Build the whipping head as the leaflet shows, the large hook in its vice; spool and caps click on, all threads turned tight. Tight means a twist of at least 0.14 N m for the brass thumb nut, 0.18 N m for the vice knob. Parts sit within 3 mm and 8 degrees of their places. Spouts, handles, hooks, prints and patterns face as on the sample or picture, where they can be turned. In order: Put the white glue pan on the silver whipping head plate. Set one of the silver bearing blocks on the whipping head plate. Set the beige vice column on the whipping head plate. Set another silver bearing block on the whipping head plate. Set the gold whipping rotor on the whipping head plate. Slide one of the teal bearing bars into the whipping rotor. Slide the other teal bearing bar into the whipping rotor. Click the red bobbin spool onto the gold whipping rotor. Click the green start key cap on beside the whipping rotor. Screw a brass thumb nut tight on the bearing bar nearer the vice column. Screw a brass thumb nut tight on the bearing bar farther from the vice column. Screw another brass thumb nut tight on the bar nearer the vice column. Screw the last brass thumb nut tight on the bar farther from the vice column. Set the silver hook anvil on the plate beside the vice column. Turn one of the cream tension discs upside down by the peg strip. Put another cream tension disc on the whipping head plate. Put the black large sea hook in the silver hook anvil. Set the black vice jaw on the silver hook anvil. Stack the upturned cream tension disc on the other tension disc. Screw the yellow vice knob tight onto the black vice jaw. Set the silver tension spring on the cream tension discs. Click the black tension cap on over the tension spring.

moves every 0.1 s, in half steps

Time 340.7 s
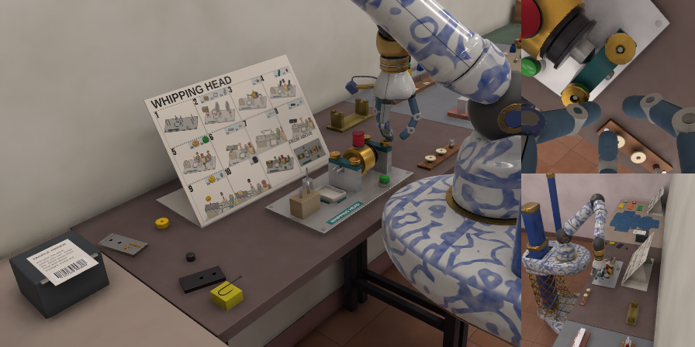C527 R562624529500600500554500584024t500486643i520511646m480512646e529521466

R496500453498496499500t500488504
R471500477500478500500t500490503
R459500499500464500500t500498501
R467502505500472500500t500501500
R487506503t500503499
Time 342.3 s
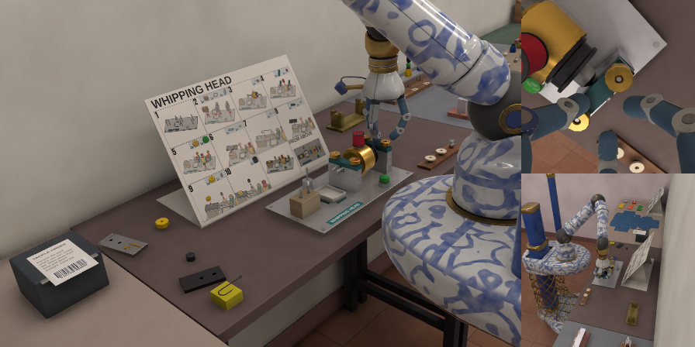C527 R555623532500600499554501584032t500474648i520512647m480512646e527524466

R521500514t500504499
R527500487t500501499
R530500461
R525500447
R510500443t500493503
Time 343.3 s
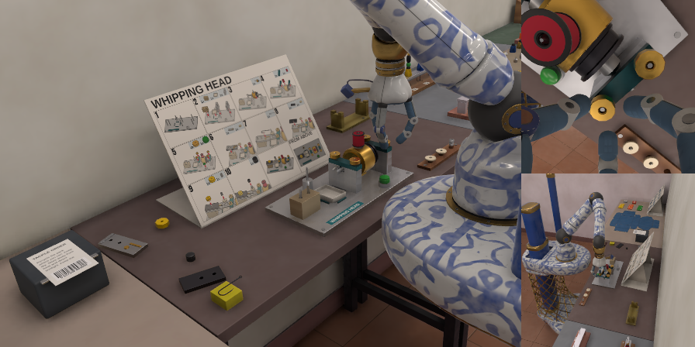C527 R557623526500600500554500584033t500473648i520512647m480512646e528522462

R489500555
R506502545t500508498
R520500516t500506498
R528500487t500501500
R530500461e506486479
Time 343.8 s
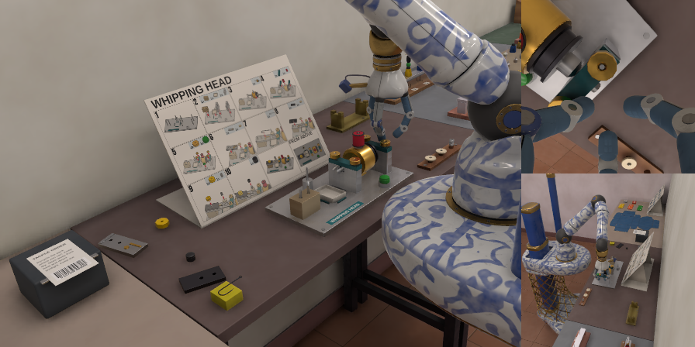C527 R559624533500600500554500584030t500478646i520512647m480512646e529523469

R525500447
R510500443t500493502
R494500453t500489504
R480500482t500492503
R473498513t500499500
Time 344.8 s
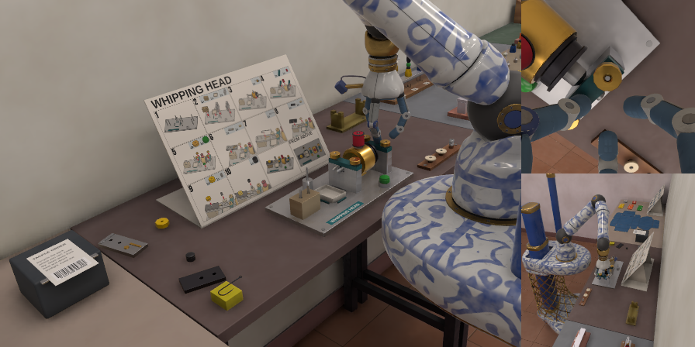C527 R556624534500600499554501584031t500476647i520512647m480512646e528524468

R528500487t500501500
R530500461
R525500447t500498501
R510500443t500493502
R494500453t500489504
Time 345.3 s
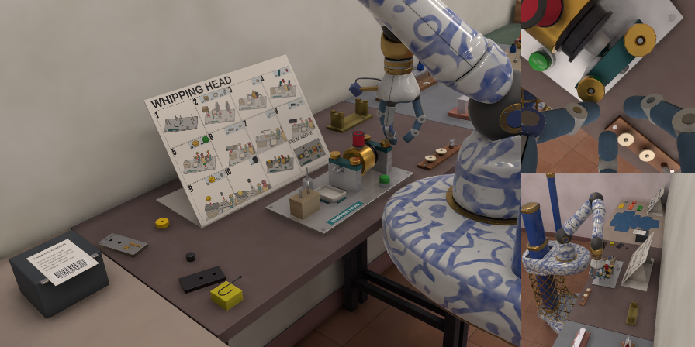C527 R562624526499600500554500584028t500481645i520512647m480512646e530520464

R480500484t500492502
R473498513t500499500
R470498539t500502500e481522517
R475500553
R489502555t500504499
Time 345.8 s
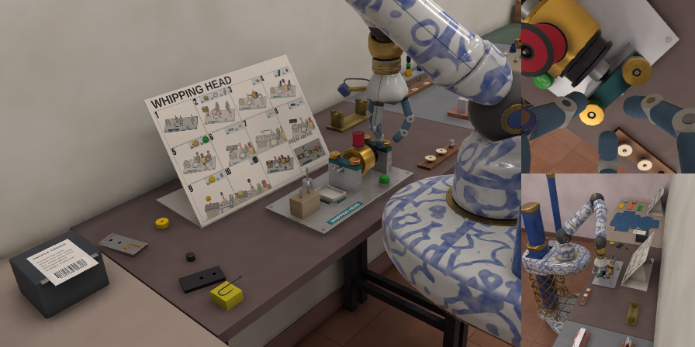C527 R556623529500600499553500584035t500470649i520512647m480512646e527523464

R506502545t500508498
R520500516t500505498
R527500487t500501499
R530500461t500499500
R526500445e508482465
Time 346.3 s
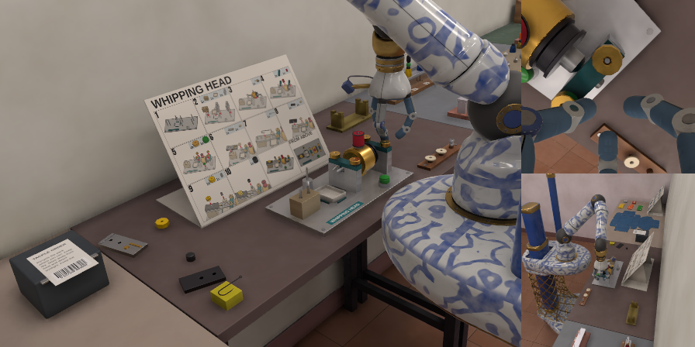C527 R560624532500600500554500584027t500483644i520512647m480512646e529522468

R515498440t500493503
R495500451t500488505
R470500479t500492503
R460498503t500499500
R469498508t500502499i501499500
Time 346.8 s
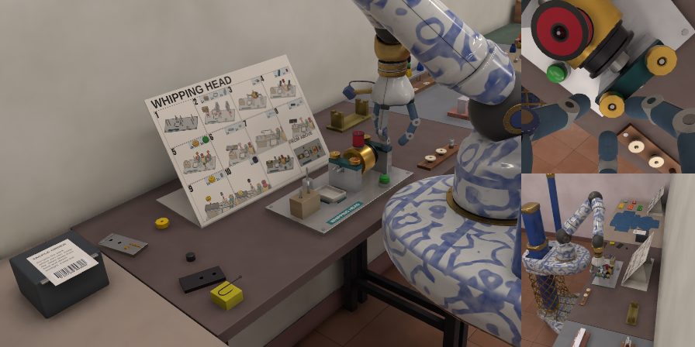C527 R557624523500600500554500584033t500474648i520513647m480512646e528521459

R487502503500494500500
R498502499500466500500
R500502500500436500500e525478507
R501500502500420500500
R502500501499416502500t500502500i498499500m501499500
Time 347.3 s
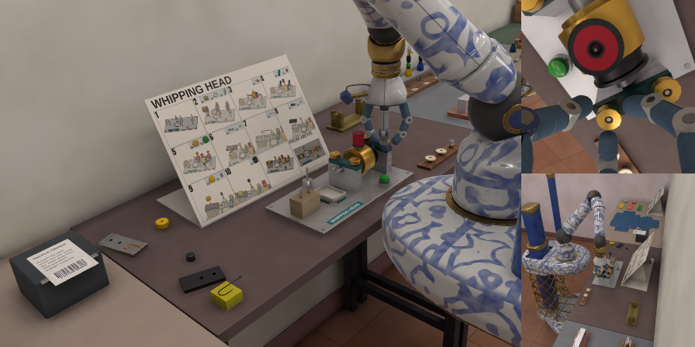C527 R556624524500600500519500598031t500476647i520512647m480512646e532517460

R500500500499416502500t500505499i494497498m505497498e539470509
R500500500502422501500t500509497i488493495m512493495
R500500500502452501500t500514494i482490491m518490491
R500500500500486500500t500514493i482489490m518490490
Ri483489490
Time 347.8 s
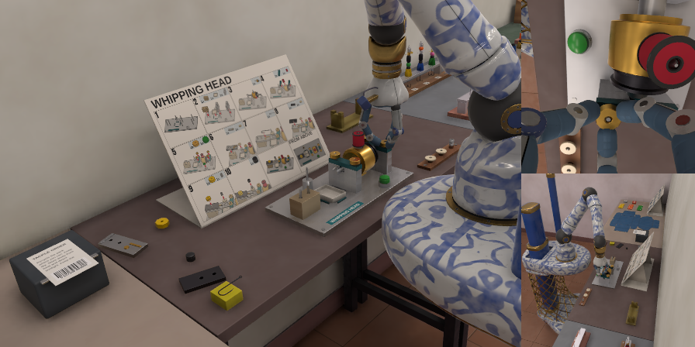C527 R556624524500600500468500595016t500484645i514509645m486507644e540512462

hold
hold
R500498500500522500500
R500498500500544500500e475516493
R498500499500556500500
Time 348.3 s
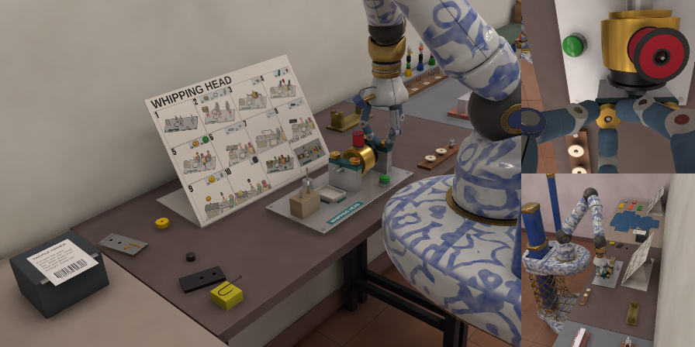C527 R556624524500600500483500599016t500483645i515507645m487508644e537514461

R500500500500558500500i482492489
R500500500500560500500
R500500500498560499500t500509496i483497492m511490493e469524493
R500500500498560499500t500506497i485501494m507490495
R500500500500560500500t500508497i483501493m508487494
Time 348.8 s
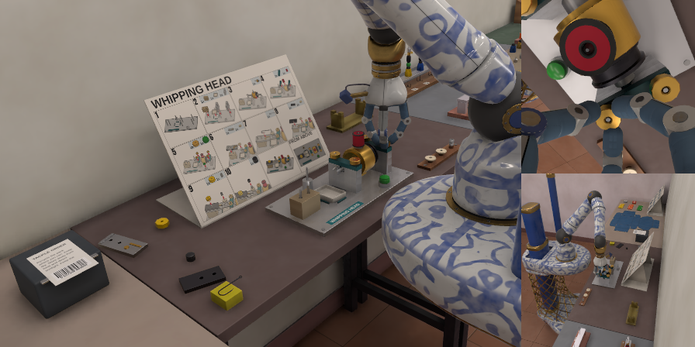C527 R555624524500600500536500593016t500484644i516503644m489512644e530519460

R501500498500560500500t500510496i480501491m510485492
R501500498501556498500t500511495i478500490m512483490e474526495
R500500500500536500500i477501489m512482490
R502500501500516500500i477502489m511481490
Ri477502489
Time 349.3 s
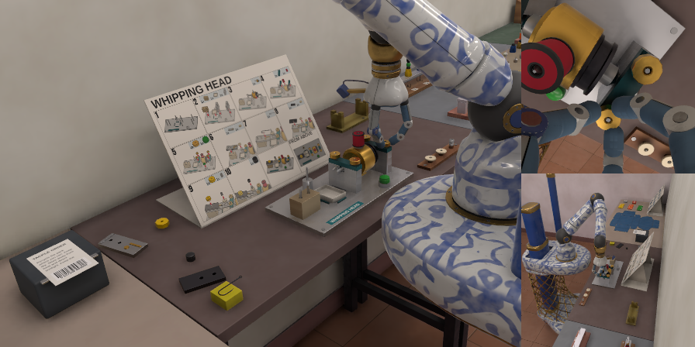C527 R555624524500600500568500574016t500484645i516503644m489512644e525524459

Ri476503489m510480490
R501500498t500508496i482499492m510487493
R501500498500498500500t500503499i494500498m503495498
R501500498500494500500t500499500i501500500m500501500
R500500500500490500500i501501500m499500500
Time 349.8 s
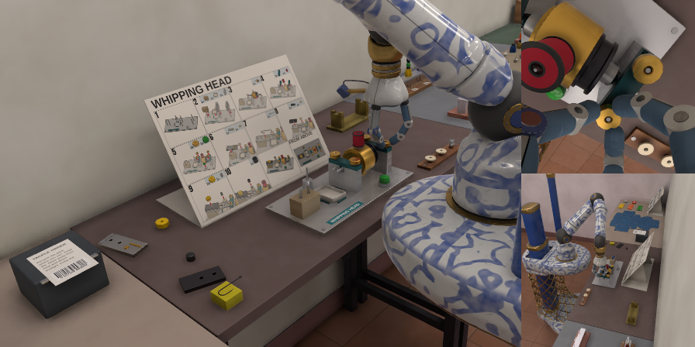C527 R556624524500600500566500575018t500483645i517503645m489513644e526523459

R500500500500482500500t500498500i501502500m498500500
R500500500500454500500t500498500m498500500
R502500501500426500500e528474506
R500500500500410500500m499500500
R500500500500408500500t500501500i499499500m501499500
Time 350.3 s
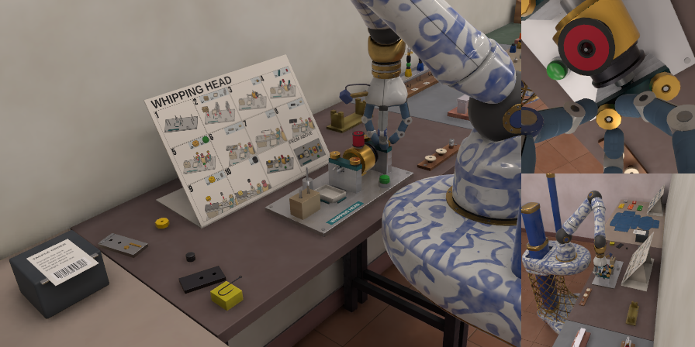C527 R556624524500600500524500597022t500481645i518505645m487514645e531518460

R500498500501406502500e543466510
R499498502501412502500t500499502i498505502m494497502
R500500500500448500500t500501502i501506502
Rt500503501i501505501
R500500500500502500500t500505500
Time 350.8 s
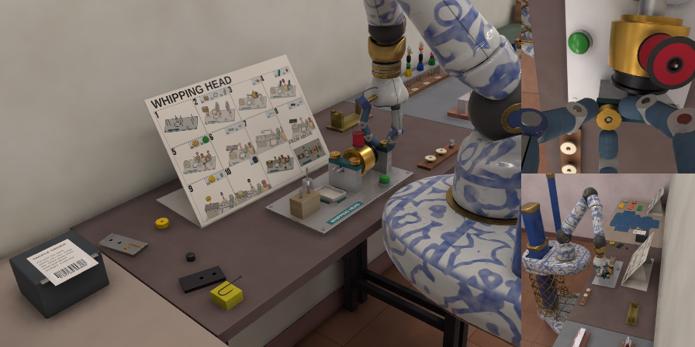C527 R556624524500600500468500595023t500482647i518510646m481511646e539512462

Rt500505500
Rt500504498i495497498m505497498
Rt500510494i486492493m514492493
Rt500516490i479488488m521488488
R499498502500508500500t500517490i480489488m519489488
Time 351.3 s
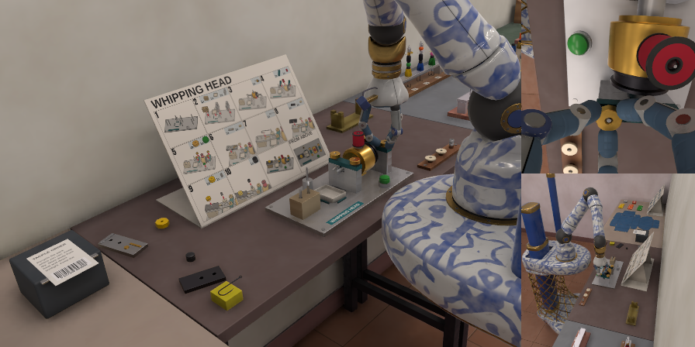C527 R556624524500600500469500595016t500485646i515508645m485508645e539512462

R499498502500528500500m518489489
R499498502500546500500
R500498500501556498500
R500498500500560500500m516487489e469524491
R499498502500562500500
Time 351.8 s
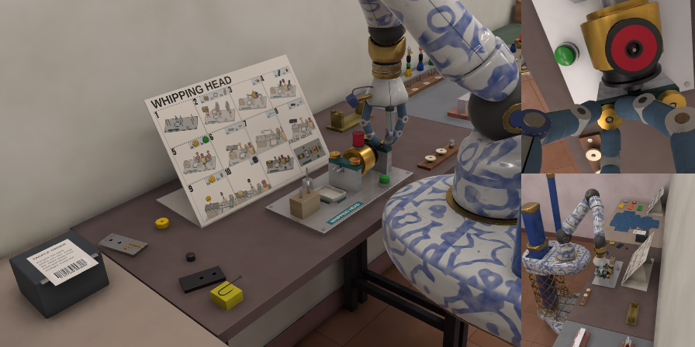C527 R556624524500600500507500600016t500485646i517505645m488510644e534516460

R498498501500562500500t500516492i478494488m514486490
R498498501500562500500i476496488m512486491
R497498503500562500500m511484491
R499498502500562500500t500516491i477499489m511482490e470530496
R502498501500554500500i478501490m512480489
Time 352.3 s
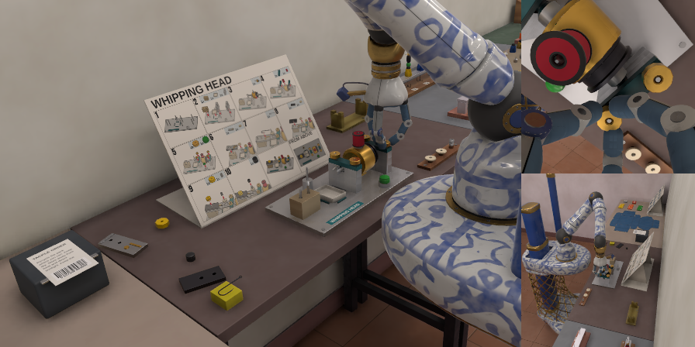C527 R555624524500600500557500582015t500486646i515501644m489512645e527522459

R502498501500532500500i478503490m511478488
hold
Ri477505490m509475488
hold
Rt500510495i486501494m508485493
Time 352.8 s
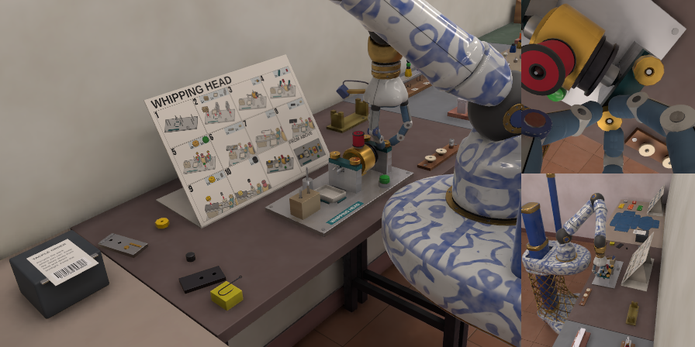C527 R555624524500600500567500574015t500486645i515501644m489512645e525524459

R502498501500498500500t500502499i498500499m502498499
R502498501500494500500t500499500i501500500m500501500
R502500501500490500500t500499500i501502500m499501500
R502500501500476500500t500499500i501502500m498500500
R502500501500446500500t500498499i501503500m497501500
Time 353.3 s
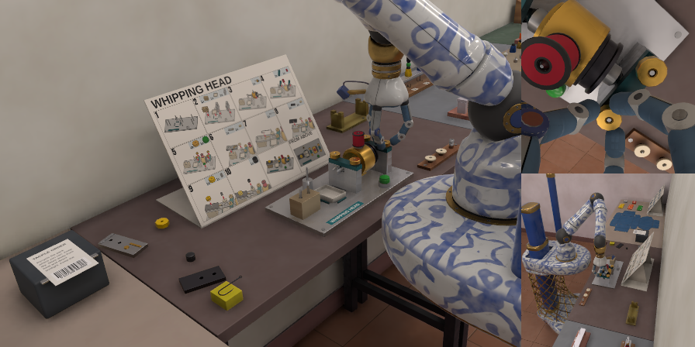C527 R555624524500600500560500580020t500483646i518500644m488514645e526523459

R502498501500420500500t500497499i502503500m496501500e532470505
R502498501500408500500t500497499i502503500m498501500
R502498501500408500500t500501500i499500500m501499500
R501500502502406501500e543468510
R499500502501422502500t500501501i497506502m498495502
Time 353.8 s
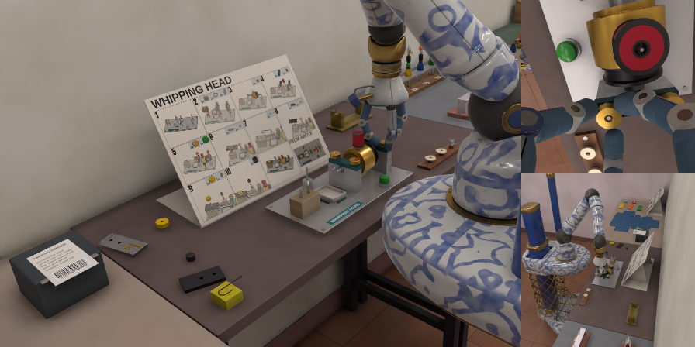C527 R556624524500600500486500599023t500482645i519503644m486514645e537514461

R500500500500460500500t500502501i500508502m498495502
Rt500498501m500495502
R500500500500502500500m503496500
Rm504497500
Rt500499500m505497500
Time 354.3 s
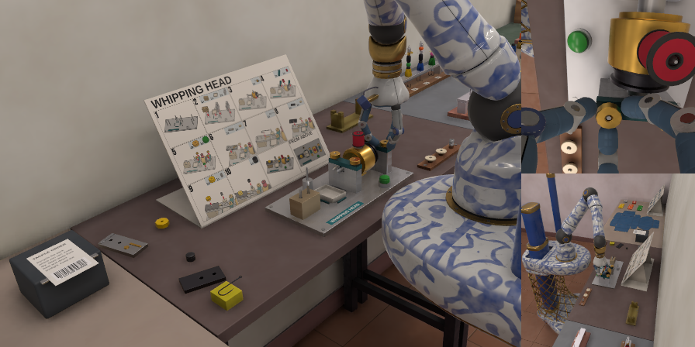C527 R556624524500600500469500595023t500480647i519511646m486508647e539512462

Rt500503499i497499499m503498498
Rt500511495i488493494m512493492
R499500498t500517492i480488489m520488486
R497498497500502500500t500512494i485491492m517490489
Rm517490489
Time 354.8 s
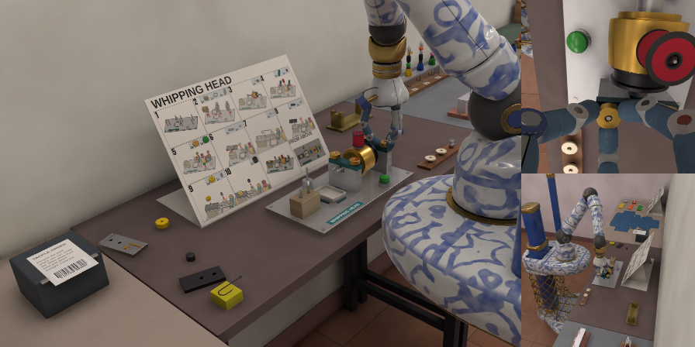C527 R556624524500600500470500595016t500483645i515510645m488507646e539512462

R497498497500502500500t500513494i484490491m520488487
R497498497500512500500t500515492i482488489m522487485
R497498497498530499500t500516492i482488488m523486484
R499498498498546499500
R497498497500556500500m522485484e471522492
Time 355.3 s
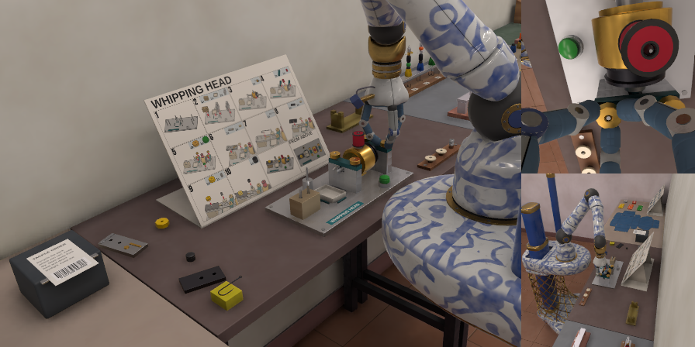C527 R556624524500600500488500599015t500484645i515508645m489509646e536514461

R497498497500560500500
R497498497500560500500i480492488m519482484
R496498499500562500500
R496498499500562500500i477495489m516478485e471526494
R496498501500554500500i476497488m515476485
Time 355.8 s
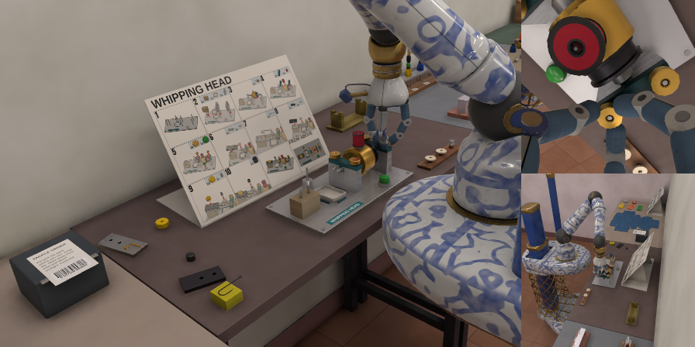C527 R556624524500600500544500590016t500484645i518504645m492513645e529520460

R496498501500538500500i475499488m514475485
R498498501500526500500
R498498499500522500500i477502489m515473484
R500498500500522500500t500515492i477504490m514472484
R501498498500522500500
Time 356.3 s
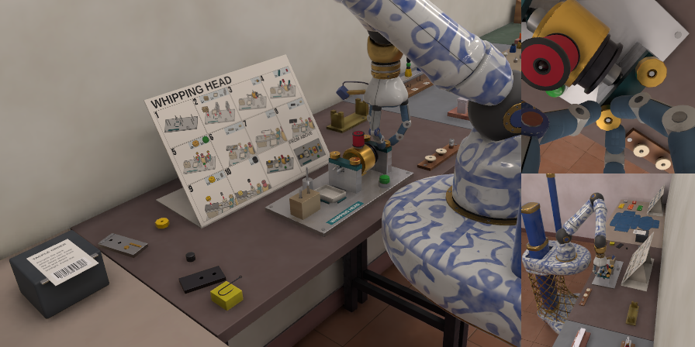C527 R555624524500600500563500577015t500485645i516502644m491513646e526523459

R501498498500518500500i477506490m513471483
hold
Ri476508490m513470483
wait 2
R501498498499500502500t500508496i489500496m511486492
Rt500501500i500499500m501500500
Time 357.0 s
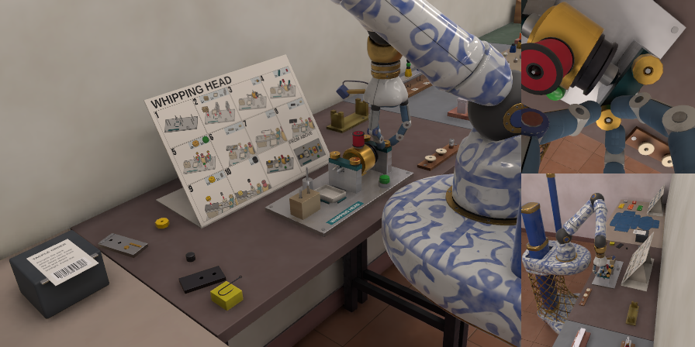C527 R555624524500600500567500574015t500485645i516502644m491513646e525524459

R500498500500496500500t500499500i501501500m499500500
R500498500500494500500t500498500i500502500m497500500e499502498
R500496500500492500500t500498500i500502500m497499500e499502498
R500496500500492500500t500497500i501502500m497500500
Ri502503500m497500500
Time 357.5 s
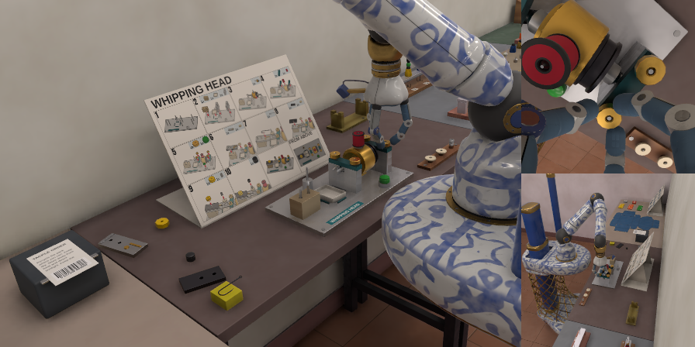C527 R555624524500600500563500578021t500481645i518503645m488515646e526523459

Rt500499500
Rt500498500i501503501m495500500
Ri500504501m494499500
R500498500t500497501i500505501m495498500
R500490500m496498500
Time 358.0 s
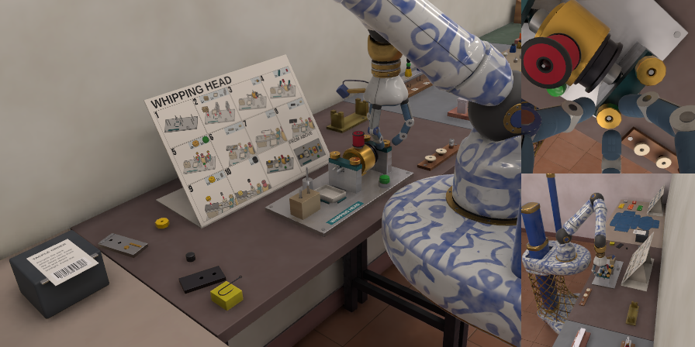C527 R555624524500600500562500578028t500478646i519509646m482514646e526523459

R502482501i501503501
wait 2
R500500500m500499500
hold
Rt500499500
Rt500491503i507505503m493504503
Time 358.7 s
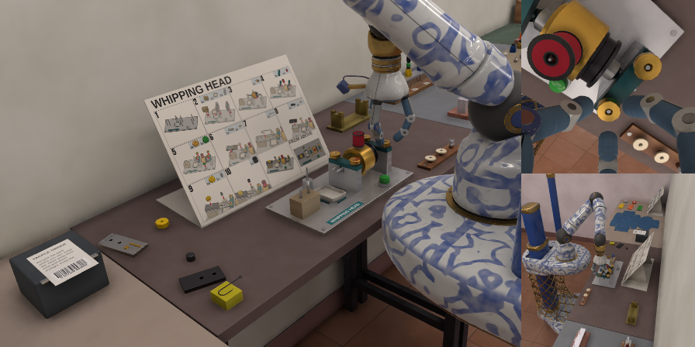C527 R556621524500600500562500578030t500477646i520511646m480512646e526522458

Rt500473506i524514506m476514506
Rt500454503i540523503m460523503
Rt500454497i542524497m458524497
Ri529517494m471517494
Rt500484495
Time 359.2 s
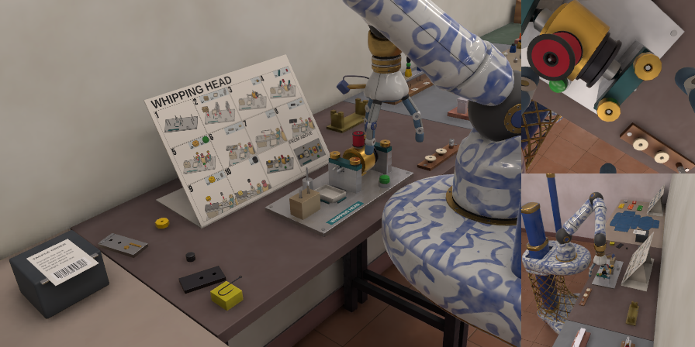C527 R556621524500600500562500578136t500424648i565538649m435538649e526522458

Rt500493498
hold
Rt500501500
Rt500503500i499499500m501499500
R493488494500494500500t500509500i494497500m506496500
